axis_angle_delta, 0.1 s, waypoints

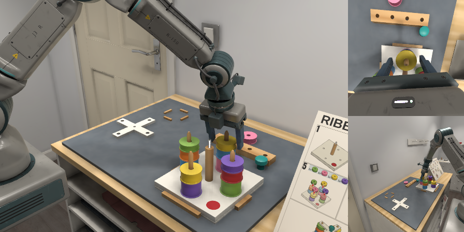R 534 -343 125, 25 4 -97, 17 -98 1, 74. Base. Camera -144 -839 597, 63 65 -43, 71 -71 -3

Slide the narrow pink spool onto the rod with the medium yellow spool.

position: 1.4 0.0 1.0; rotation: -0.73 0.68 0.09 0.5
base: 0.0 0.0 0.0
